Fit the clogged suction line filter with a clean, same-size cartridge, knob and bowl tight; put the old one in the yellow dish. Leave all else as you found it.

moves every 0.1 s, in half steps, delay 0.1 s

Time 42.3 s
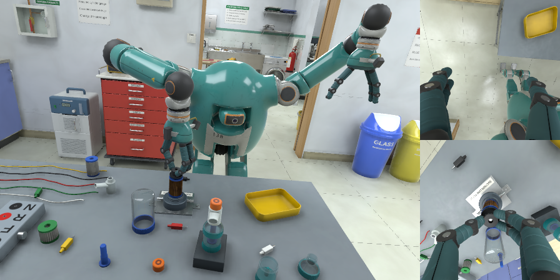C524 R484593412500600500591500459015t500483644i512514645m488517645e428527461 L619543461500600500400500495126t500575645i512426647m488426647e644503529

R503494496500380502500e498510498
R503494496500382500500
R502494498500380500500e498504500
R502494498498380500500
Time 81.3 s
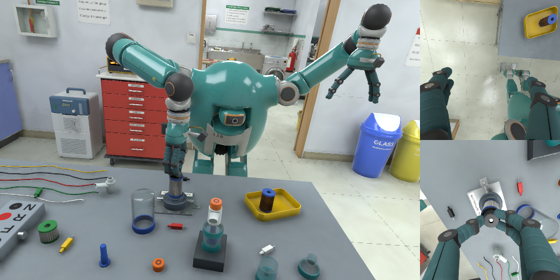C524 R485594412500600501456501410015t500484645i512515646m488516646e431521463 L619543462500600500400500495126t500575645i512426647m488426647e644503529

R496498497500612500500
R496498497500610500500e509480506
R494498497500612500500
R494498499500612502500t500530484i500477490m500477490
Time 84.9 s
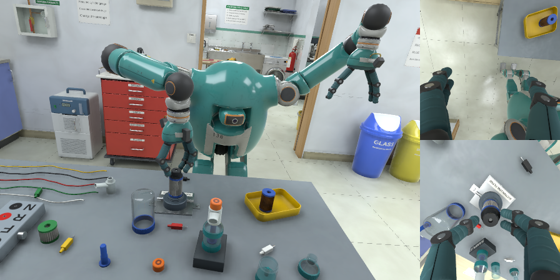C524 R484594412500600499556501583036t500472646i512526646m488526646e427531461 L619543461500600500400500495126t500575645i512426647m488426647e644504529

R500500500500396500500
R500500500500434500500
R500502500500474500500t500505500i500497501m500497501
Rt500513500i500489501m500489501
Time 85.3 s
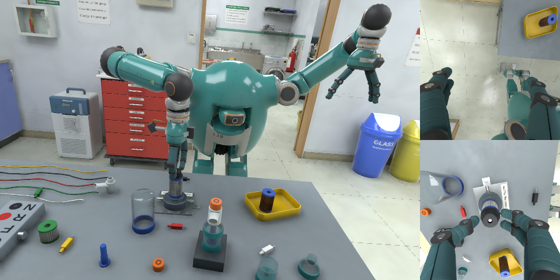C524 R484594412500600499509501600035t500473646i512526646m488526646e427532461 L619543461500600500400500495126t500575645i512426647m488426647e644503529

Rt500513500i500489500m500488500
Rt500503499i500498499m500498499
Rt500512494i500493496m500492496
Rt500527485i500482491m500480490
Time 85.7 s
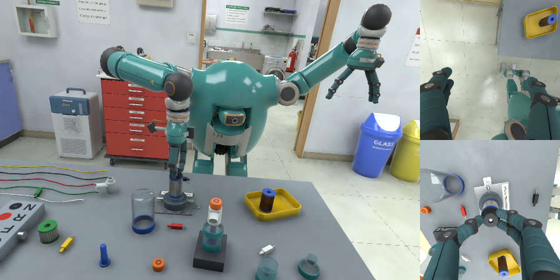C524 R484594412500600499509501600020t500481645i512518646m488519646e427532461 L619543461500600500400500495126t500575645i512426647m488426647e644503529

Rt500538475i500471486m500470485
Rt500538475i500472486m500470485
R502496502500508500500t500538475m500469485
R502496502500544500500e504490501
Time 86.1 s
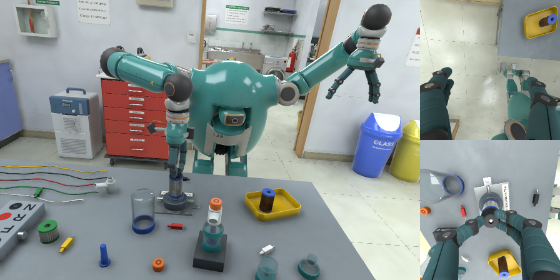C524 R484594412500600499511501599016t500483644i512515644m488517645e427532461 L619543461500600500400500495126t500575645i512426647m488426647e644503529

R502496502500584500500
R502496502500604500500e506486501
R502496502500608500500
R502496500500608500500
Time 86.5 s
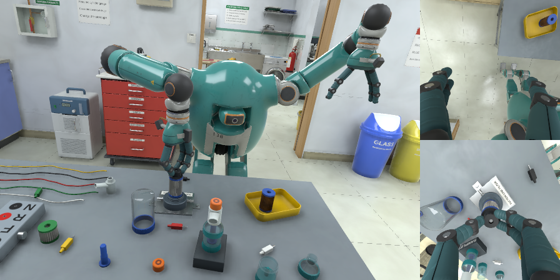C524 R484595412499600500572500569016t500483644i512515644m488517645e428530461 L619543461500600500400500495126t500575645i512426647m488426647e644503529

R502496500500608500500e506484503
R502496500498608500500
R502496498498608500500
R502496498500608500500e506488501
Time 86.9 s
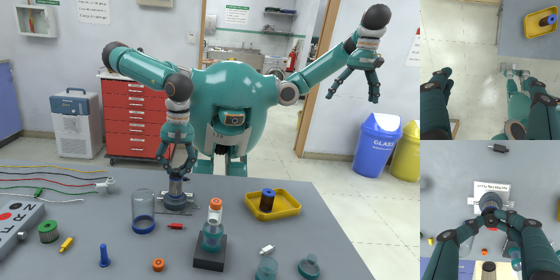C524 R484595412499600500600501496016t500483644i512515644m488517645e428528461 L619543462500600500400500495126t500575645i512426647m488426647e644503529

R502496498500608500500
R501498496498608500500e505482505
R501496496498608500500
R501496496500608500500
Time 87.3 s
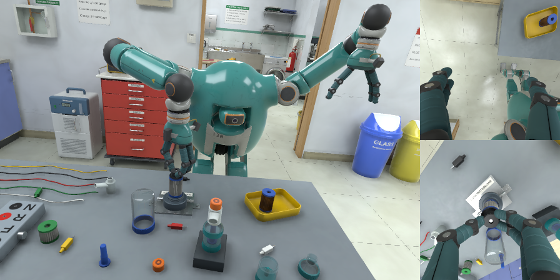C524 R484595413500600500566501425016t500483644i512515644m488517645e430525462 L619543462500600500400500495126t500575645i512426647m488426647e644503529

R499496496500608500500e506486503
R499496496498608500500
R499496496498608500500
R497496495500608500500e505484505
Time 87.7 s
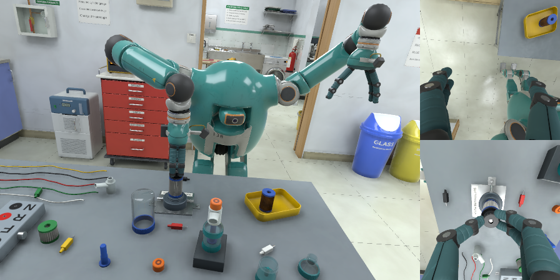C524 R484595413500600500492500400016t500483644i512515644m488517645e431522462 L619543462500600500400500495126t500575645i512426647m488426647e644503529

R497498495500608500500
R496496497500608500500
R496496497500606500500e507482505
R494498497500596500500
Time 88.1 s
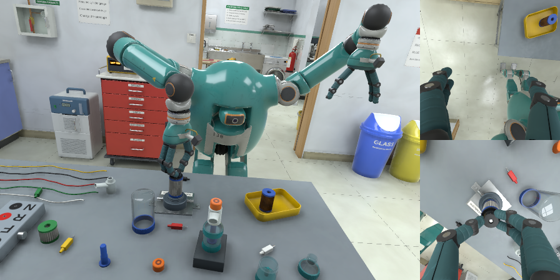C524 R485595412501600501424501435016t500483644i512515644m488517645e432519463 L619543461500600500400500495126t500575645i512426647m488426647e644503529

R494496499498578500500
R494496499500558500500
R496496499500542500500
R496496499500524500500
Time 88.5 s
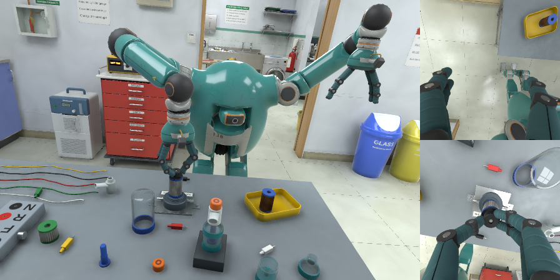C524 R485595412501600500403501476015t500483644i512514644m488517645e433518463 L619543461500600500400500495126t500575645i512426647m488426647e644503529

hold
hold
R496496501500514500500e503490505
R496496501500528500500
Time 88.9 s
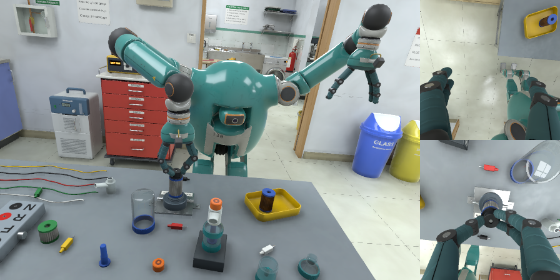C524 R485595412501600500401501484015t500483644i512514644m488517646e434517463 L619543461500600500400500495126t500575645i512426647m488426647e644503529

R496496501500534502500
R496496501500534500500
R496496501500522500500
hold
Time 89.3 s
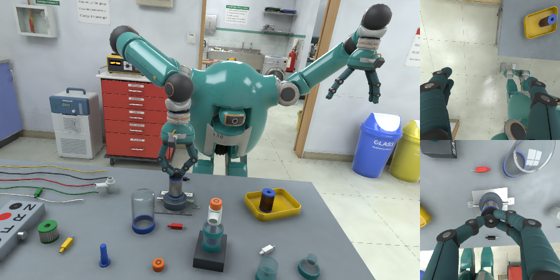C524 R485595412501600500400501505015t500484644i512514644m488517645e434516464 L619543461500600500400500495126t500575645i512426647m488426647e644503529

hold
R495498503t500529484i500480491m500475489
R495500503t500511496i500493497m500491497
Rt500499500i500501500m500501500
R496498501500496500500t500498500i500502500m500502500
R496482499500474500500t500498500i500503500m500503500
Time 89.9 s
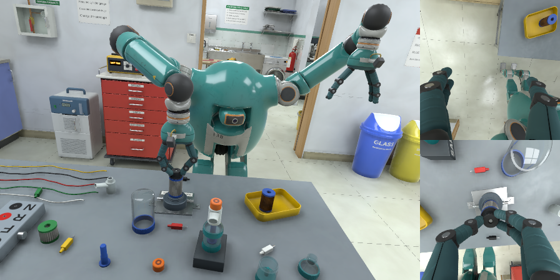C524 R484594412501600500400501504020t500480645i512516645m488519646e434516464 L619543461500600500400500495126t500575645i512426647m488426647e644503529

R493466493500450500500t500498500i500504500m500504500
R480462472500424502500t500488500i500514501m500512500e498504498
R466472452500406502500t500479501i500522502m500520501e504512490
R458488436502398500500t500478501i500523502m500521501
